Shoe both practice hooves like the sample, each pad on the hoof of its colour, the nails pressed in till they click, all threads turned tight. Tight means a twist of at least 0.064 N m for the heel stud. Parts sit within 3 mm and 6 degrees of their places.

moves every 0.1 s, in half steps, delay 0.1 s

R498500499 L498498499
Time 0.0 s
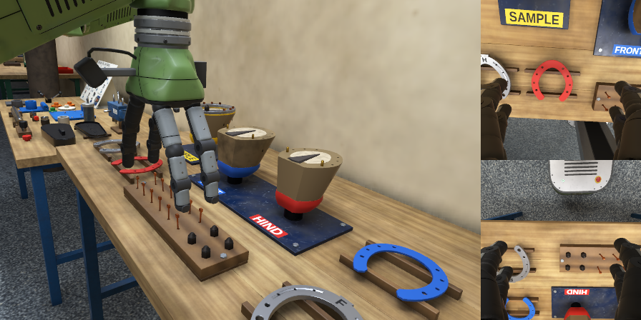C519 R479538348500600500437500578126t518426647i518574647m482574647r482426647e432500292 L448538466500600500563500422126t518574647i518426647m482426647r482574647e400490407

R498494499 L498494499
R499480497e502482501 L499480497e502482501
R499464497e502466501 L499462497e500466500
R499452497e502454501 L499450497e502454501
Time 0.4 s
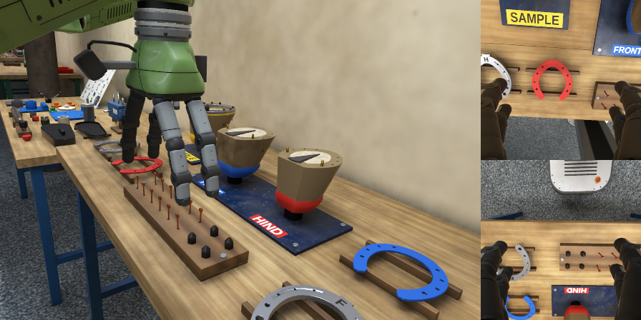C519 R480534348500600500437500578126t518426647i518574647m482574647r482426647e432496292 L448534466500600500563500422126t518574647i518426647m482426647r482574647e400486407

R497448498e502450501 L497448498e502452501
R497450498e502452501 L497450498e502452501
R498456499e502458501 L498456499e500456500
R501468498e500466500 L498468499e500464500
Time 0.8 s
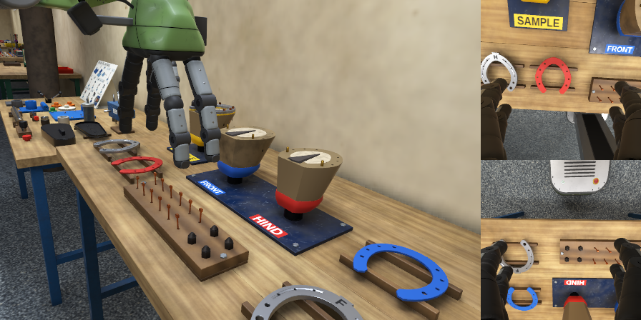C519 R479523348500600500437500578126t518426647i518574647m482574647r482426647e432486292 L448524466500600500563500422126t518574647i518426647m482426647r482574647e400476407

R499484497e500480500 L499484497e501478498
L499494497e500492500
hold
hold
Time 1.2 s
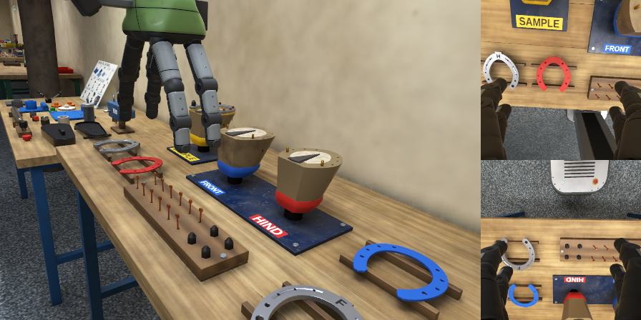C519 R479522348500600500437500578126t518426647i518574647m482574647r482426647e432484292 L448522466500600500563500422126t518574647i518426647m482426647r482574647e400473407

R498498499 L498498499
hold
B506501499
B516504498
B529506496
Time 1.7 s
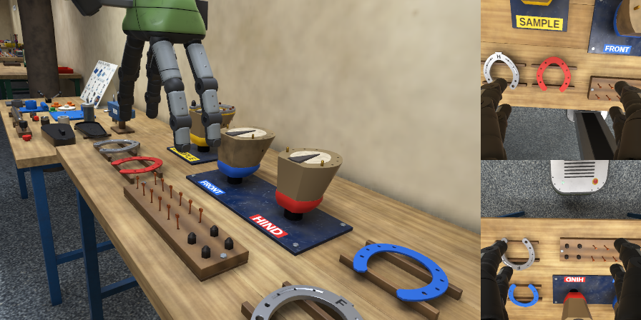C519 R480521348500600500437500578126t518426647i518574647m482574647r482426647e434484295 L448521467500600500563500422126t518574647i518426647m482426647r482574647e402474409

B539508495
B546510494
B548511493
B547510493
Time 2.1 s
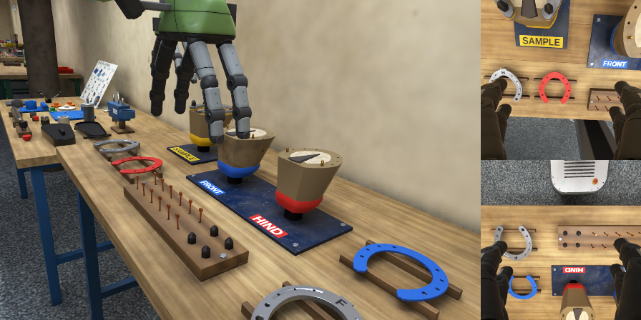C519 R492521361500600500438500579126t518426647i518574647m482574647r482426647e445484308 L462522479500600500562500421126t518574647i518426647m482426647r482574647e416474424

B541509494
B533507496
B521504497
hold
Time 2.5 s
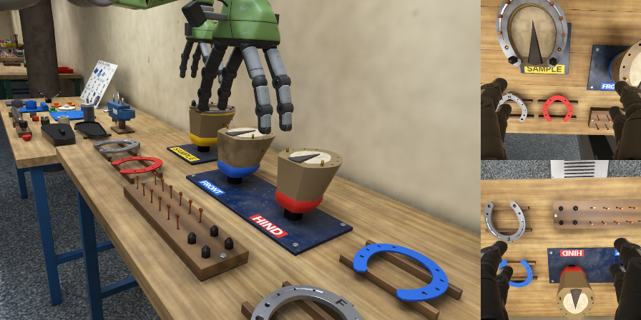C519 R503522373500600499439500580126t518426647i518574647m482574647r482426647e453484318 L475522492500600500560500420126t518574647i518426647m482426647r482574647e426474434

hold
hold
hold
hold
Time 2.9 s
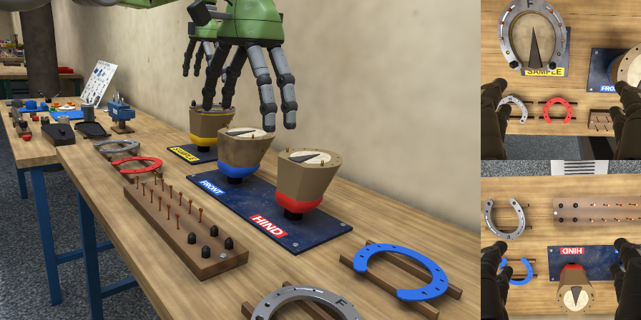C519 R503521372500600500440500580126t518426647i518574647m482574647r482426647e454484318 L475521491500600500560500420126t518574647i518426647m482426647r482574647e426474434

hold
hold
hold
hold
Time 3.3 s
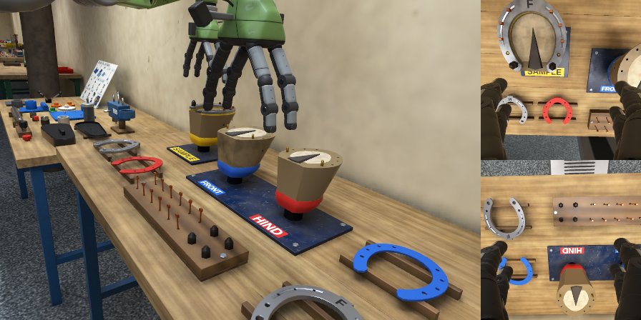C519 R504522373500600500440500580126t518426647i518574647m482574647r482426647e454484319 L476522492500600500560500420126t518574647i518426647m482426647r482574647e426473435

hold
hold
Lt500502499i500498499m500498499r500502499
Lt500509496i500491496m500491496r500509496
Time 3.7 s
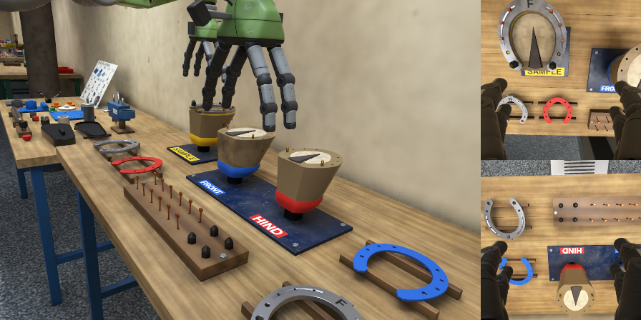C519 R503521372500600500440500580126t518426647i518574647m482574647r482426647e454484319 L476521492500600500560500420126t518574647i518426647m482426647r482574647e426474434

Lt500518488i500481489m500481489r500519489
Lt500523484i500476485m500476485r500524485
Lt500520485i500480486m500480486r500520486
Lt500511491
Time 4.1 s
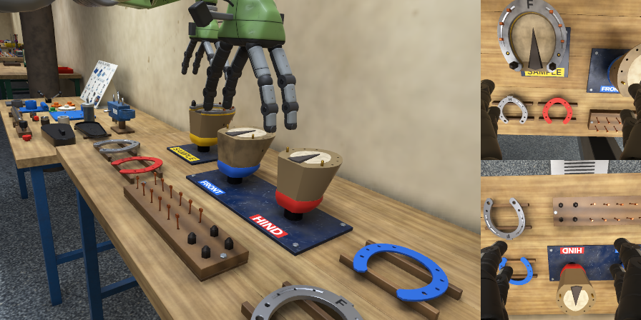C519 R504521373500600500440500580126t518426647i518574647m482574647r482426647e454484319 L476522492500600500560500420126t518595633i518406635m482406635r482594635e426473435

Lt500503496
Li500498498m500498498r500502498
hold
Rt500498499i500502499m500502499r500498499
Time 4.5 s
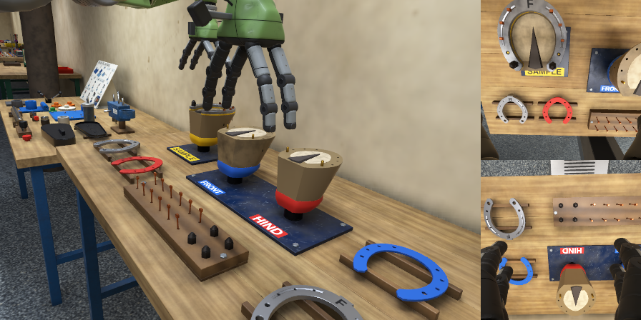C519 R503521372500600500440500580126t518426647i518574647m482574647r482426647e454484319 L476522492500600500560500420126t518601627i518398629m482398629r482602629e426474435

Rt500491495i500509495m500509495r500491495
Rt500482488i500519489m500519489r500481489
Rt500477484i500524485m500524485r500476485
Rt500482485i500521486m500521486r500479486
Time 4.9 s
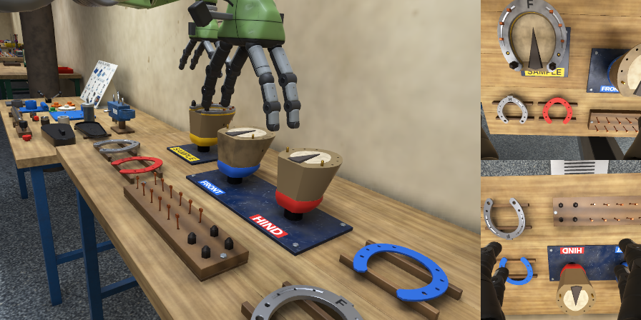C519 R503521373500600500440500580126t518413639i518586640m482586640r482414640e454484319 L476522492500600500560500420126t518601627i518398629m482398629r482602629e426473435

Rt500490491
hold
hold
hold
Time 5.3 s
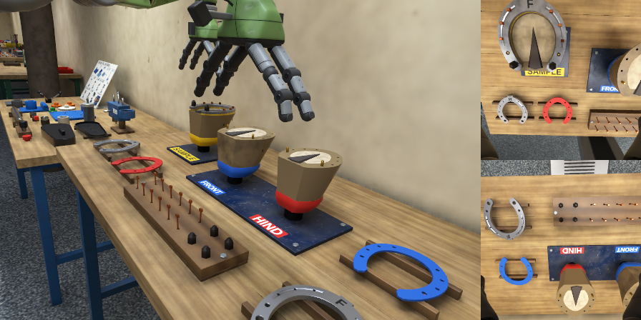C519 R503521373500600500440500580126t518399627i518602629m482602629r482398629e454484319 L476522492500600500560500420126t518601627i518398629m482398629r482602629e426474435

R515500496t500506505i500494504m500494504r500506504 L486498488500532500500t500494505i500506504m500506504r500494504
R533504493t500512510i500487508m500487508r500513508e517512518 L471500478500564500500t500489509i500512508m500512508r500488508e491506492
R557518490t500512510 L453506469500576500500t500488509i500513508m500513508r500487508
R577532486t500505504i500490506m500490506r500510506 L440512460500578500500t500488509i500512507m500512507r500488507
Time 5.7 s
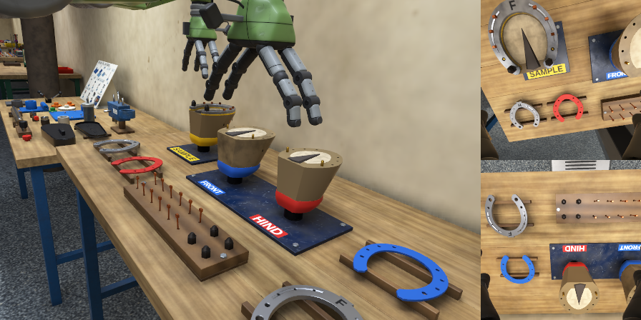C519 R510523372500600500440500580126t518409636i518592635m482592635r482408635e457486322 L471522488500600500528500404126t518591635i518408635m482408635r482592635e422476431

R587542486t500504503i500497501m500497501r500503501 L436522455500578500500t500489508i500510506m500510506r500490506
R587548486t500502501i500495503m500495503r500505503 L438528456500578500500t500491507i500505504m500505504r500495504
R584552486t500513506i500480509m500480509r500520509 L440534457499578502500t500497502i500503503m500503503r500497503
R583556488t500501500i500498501m500498501r500502501 L442538461499576502500t500498501i500504503m500504503r500496503
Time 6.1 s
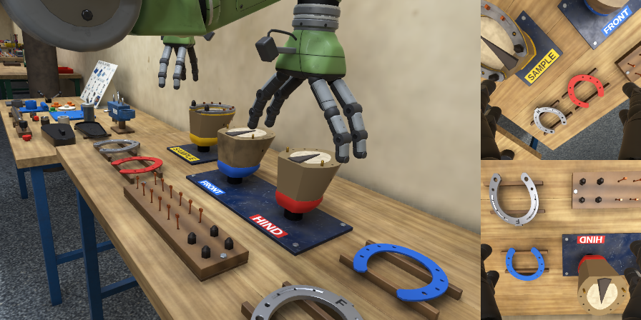C519 R528533369499600500440500580126t518415639i518584640m482584640r482417640e467491328 L458528479501600501471501404126t518580643i518416641m482416641r482584641e412485420

R581558487t500512506i500482507m500482507r500518507 L444546462499578502500t500498501i500506503m500506503r500494503
R578560487t500500502i500503500m500503500r500497500 L447550464499578502500t500485505i500524508m500524508r500476508
R577562486t500496499i500508497m500508497r500492497 L451554465499578502500t500500499i500505502m500505502r500495502
R575562488t500492496 L453556469499578502500t500487504i500521506m500521506r500479506
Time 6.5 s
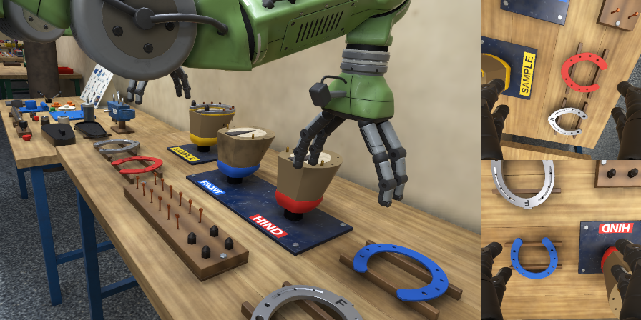C519 R545546367499600500440500580126t518419642i518579643m482579643r482421643e478496332 L447538472500600500424500435125t518572646i518431647m482431647r482569647e404494410

R575564488 L455560470500578500500t500508498i500490497m500490497r500510497
R574564490i500503498m500503498r500497498 L461564472500576500500
R572568490 L465568477502578501500i500486495m500486495r500514495
R566568491 L470570480502578501500t500503498
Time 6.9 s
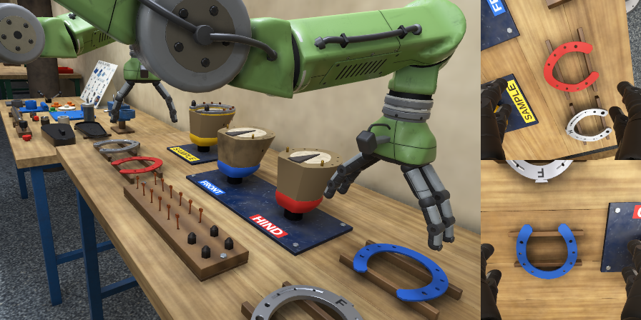C519 R561560365499600499440500580126t518414639i518586639m482586639r482414639e491497335 L439552466501600500401501486126t518579644i518423645m482423645r482577645e398503402

R548558493 L475572483499578502500
R529544496501502496500 L480572487499578502500
R512530496 L486562493500578500500
R504518498e506494502 L489550495503578499500
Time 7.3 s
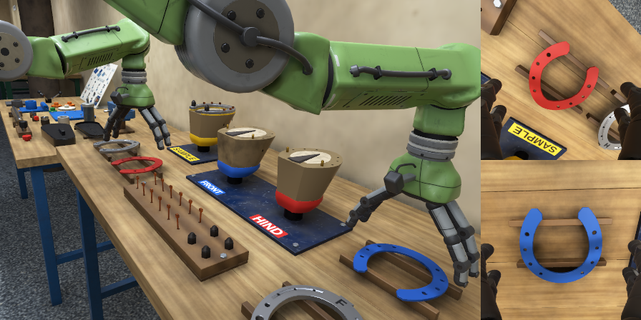C519 R569571364499600500440500580126t518414639i518586639m482586639r482414639e497497336 L435566464500600500409500542126t518580643i518421643m482421643r482579643e395508398

R498508499501500498500e504494501 L494532498503578499500
R497502501 L497520498500574500500
L499510497500548500500
hold
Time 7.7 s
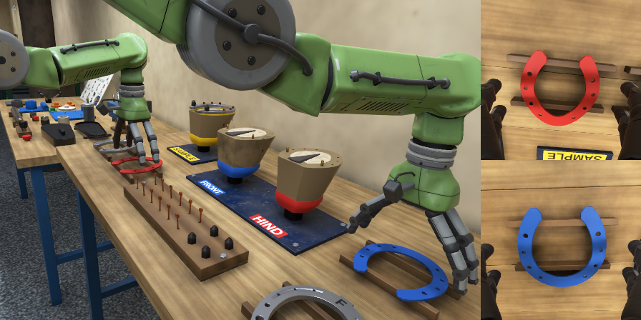C519 R569572364500600500440500580126t518414639i518586639m482586639r482414639e498496336 L434572463500600500439500579126t518580643i518420643m482420643r482580643e394511397

hold
hold
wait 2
L497498501
R497496498 L496498499
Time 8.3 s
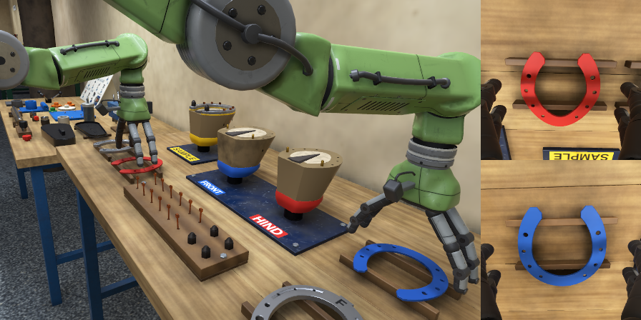C519 R569572364500600500440500580126t518414639i518586639m482586639r482414639e498496336 L434572463500600500440500580126t518580643i518420643m482420643r482580643e394511397

hold
hold
hold
L501510498t500494504i500504503m500504503r500496503
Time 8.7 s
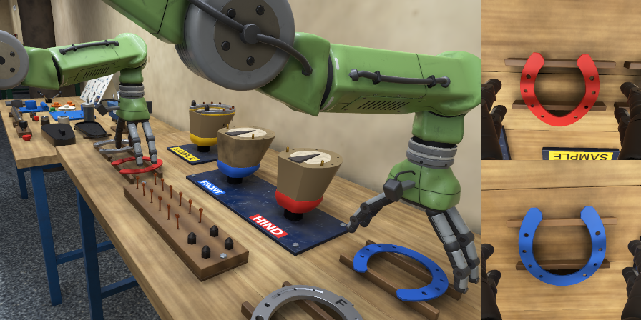C519 R569571363500600500440500580126t518414639i518586639m482586639r482414639e497496336 L434572463500600500440500580126t518580643i518420643m482420643r482580643e394511397

L501522498
L500530500t500495503i500505503m500505503r500495503
L500528500t500497500i500508501m500508501r500492501
L498522499t500498500i500507501m500507501r500493501
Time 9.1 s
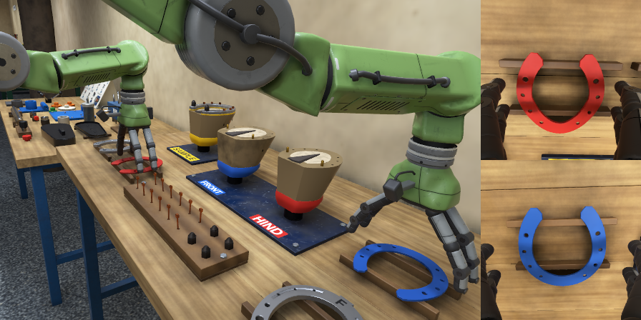C519 R569572363500600500440500580126t518414639i518586639m482586639r482414639e497496336 L434577463500600500440500580126t518573647i518426647m482426647r482574647e394512397

L498512499500502500500i500505500m500505500r500495500
Lt500498500i500505500m500505500r500495500
Lt500496500
L498500499t500496500i500504500m500504500r500496500
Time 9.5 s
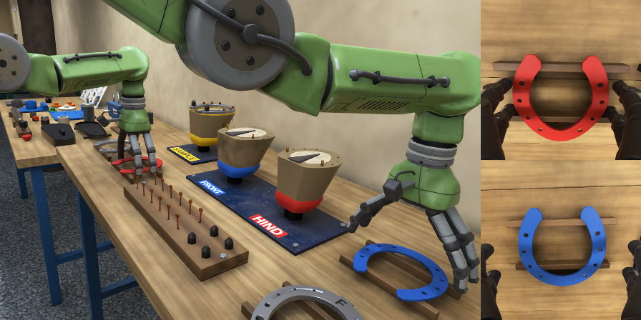C519 R569571363500600500440500580126t518414639i518586639m482586639r482414639e497496336 L434579463500600500440500580120t518570647i518434647m482434647r482566647e395512397

Lt500496500i500504500m500504500r500496500
Lt500496500i500504500m500504500r500499500
Lt500496500i500499500m500499500r500501500
Lt500499500i500501500m500501500r500499500
Lt500494501i500512502m500512502r500486502
Lt500486503i500526503m500526503r500475503
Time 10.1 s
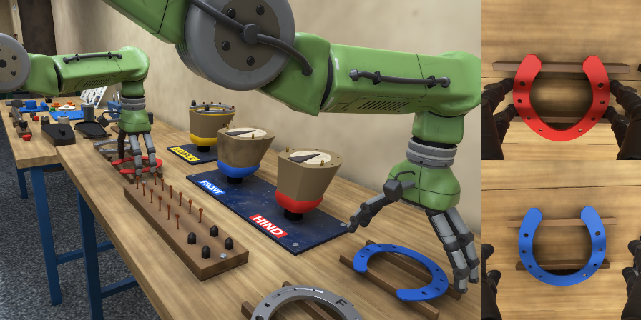C519 R569571363500600500440500580126t518414639i518586639m482586639r482414639e497496336 L434579463500600500440500580114t518565647i518436647m482435647r482565646e395512397

L498498499t500479502i500534501m500534501r500467502
L498492499i500532501m500532501r500467502
L498484499
L502470497t499480502
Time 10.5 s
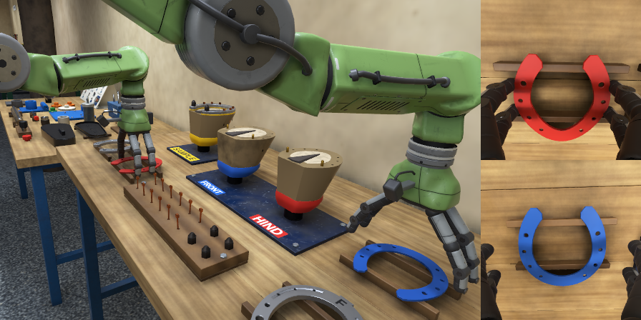C519 R569571363500600500440500580126t518414639i518586639m482586639r482414639e497496336 L434578463500600500441500580110t519564647i518438647m482439647r482564647e394512397

L509458494
L529438486
L551424474
L568424464
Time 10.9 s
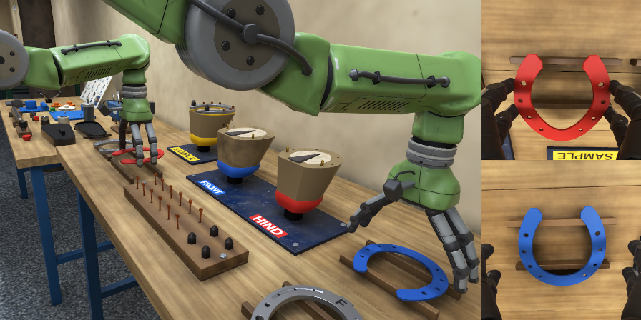C519 R569571363500600500440500580126t518414639i518586639m482586639r482414639e497496336 L439567461500600501440500580110t519564647i518438647m482439647r482564647e395509398

L577434460
L584442458
L588448455
L589454454
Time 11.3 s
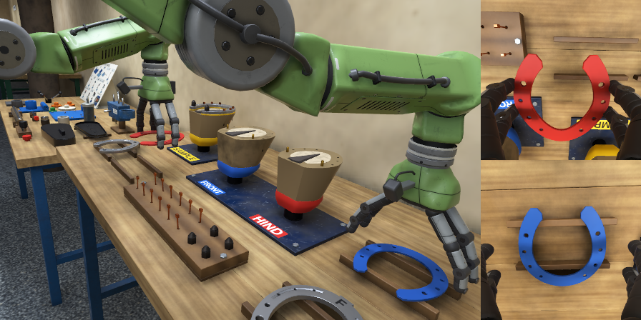C519 R569572363500600500440500580126t518414639i518586639m482586639r482414639e497496336 L455554453500600501440499580110t519564647i518438647m482439647r482564647e400505402

L590458452
L593462451
L594466453
L593470451
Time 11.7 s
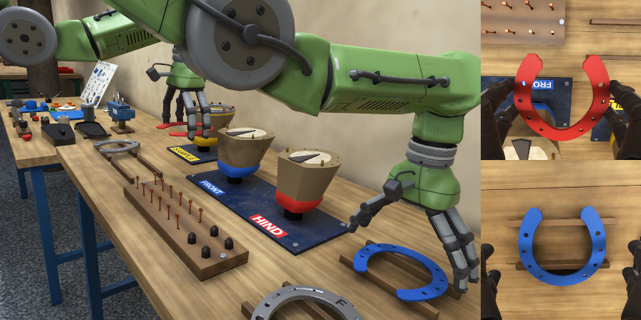C519 R569571363500600500440500580126t518414639i518586639m482586639r482414639e497496336 L475546443499600501440499580110t519564647i518438647m482439647r482564647e411500407

L594472450
L596476451e574478509
Re502500501 L594480453e578482506
L594484453
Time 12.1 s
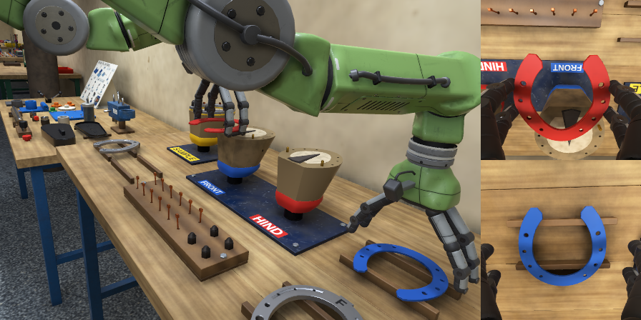C519 R569572363500600500440500580126t518414639i518586639m482586639r482414639e497497336 L496541433499600500440499580110t519564647i518438647m482439647r482564647e427495409

L596486451
L596490451
L596494451
L596502451
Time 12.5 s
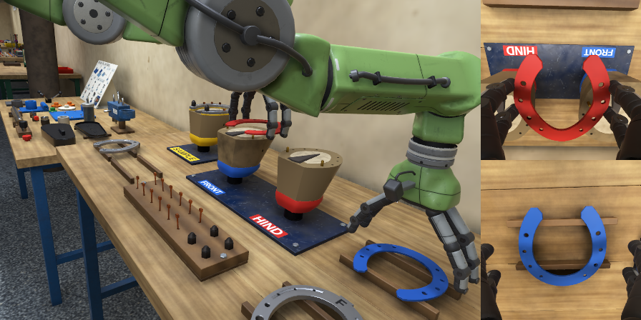C519 R569572363500600500440500580126t518414639i518586639m482586639r482414639e497497336 L516539422499600500440499580110t519564647i518438647m482439647r482564647e444488408

R497498501 L592508453
L576514462i501531501m501530501r501467502
L558518471
L533520483
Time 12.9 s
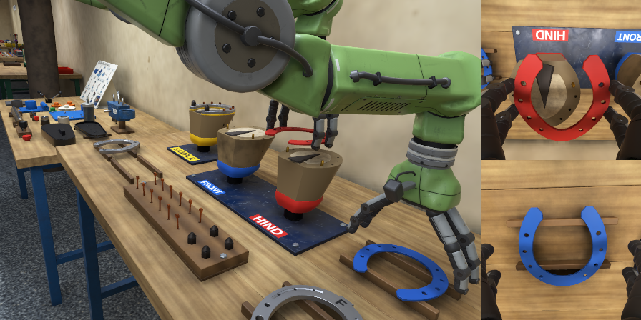C519 R569572363500600500440500580126t518414639i518586639m482586639r482414639e497497336 L535541413499600500440499580110t519564647i518438647m482439647r482564647e460479405

L516516494
L503510499
hold
hold
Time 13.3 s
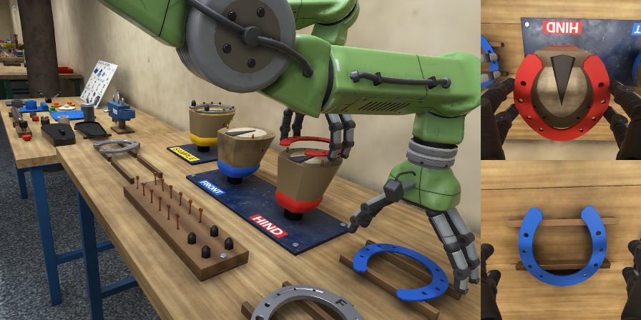C519 R569572363500600500440500580126t518414639i518586639m482586639r482414639e497497336 L539544411500600500440500580110t519564647i518438647m482439647r482564647e462479405

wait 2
Li501531501m501530501r501467502
L496498502i501531501m501530501r501467502
Li501531501m501530501r501467502
Li501531501m501530501r501467502
